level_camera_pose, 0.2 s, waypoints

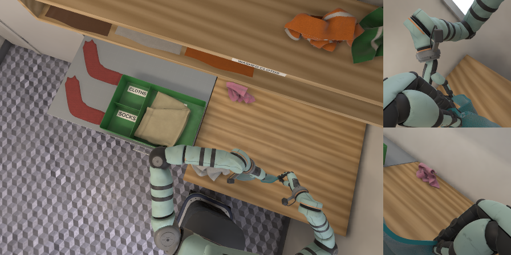R 413 1070 -15, -29 95 7, 19 -2 98, 0, tips 13 35 104, 18 41 105, 3 36 104. L 275 985 -3, 13 99 -4, -93 14 33, 0, tips 13 -35 106, 18 -41 105, 4 -42 106. Base. Camera 2073, 0 98 21, 100 0 0
R603767246471595507519498598000t500500500i500500500m500500500 L569746249513599496407514533000t500500500i500500500m500500500 B500500500

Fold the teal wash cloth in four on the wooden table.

R607765245477597507514496599000t504530484i497479488m501492494 L569748248509599496411510545000t505463481i497521488m501513492
